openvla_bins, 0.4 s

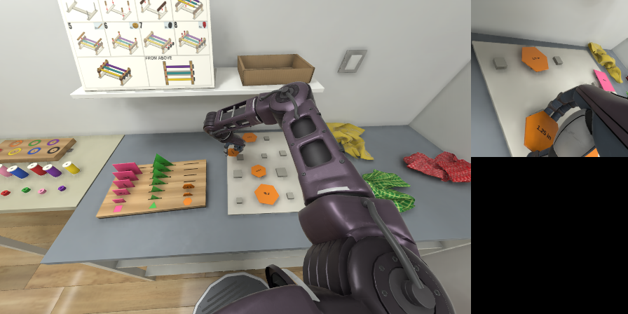R -11 -23 695, -9 71 70, 85 -31 43, 49, tips 13 7 105, 20 69 106, 5 68 105, -8 35 50, -18 34 45. Base. Head -28 47. Camera 559, 0 -68 -73

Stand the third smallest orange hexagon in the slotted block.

72 168 100 125 155 171 106 128 128 128 128 128 128 128 128 128 128 128 128 128 128 128 128 128 128 128 128
